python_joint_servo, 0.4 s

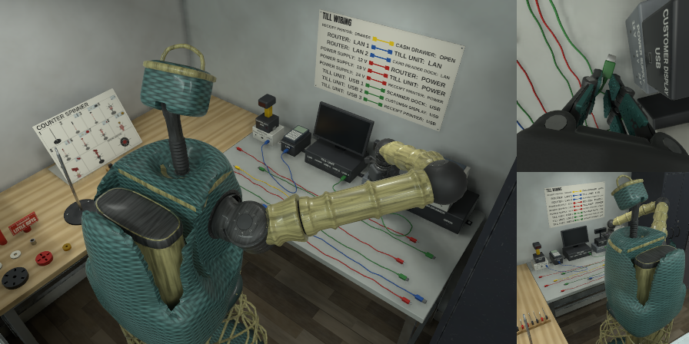R joints 121 54 38 105 -77 -56 -13, 726 -364 98, 6 7 -100, 79 -61 1, 15. Torso joints 679. Base. Camera -584 -715 1314, 62 44 -65, 56 -83 -3
arm.servo_j([2.118, 0.935, 0.665, 1.839, -1.338, -0.980, -0.218])
arm.gripper.move(0.015)
torso.move(0.679)
base.move(0.000, 0.000, 0.000)

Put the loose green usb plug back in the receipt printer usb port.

arm.servo_j([2.213, 1.043, 0.588, 1.852, -1.367, -1.017, -0.004])
arm.gripper.move(0.008)
base.move(0.000, 0.000, -0.001)
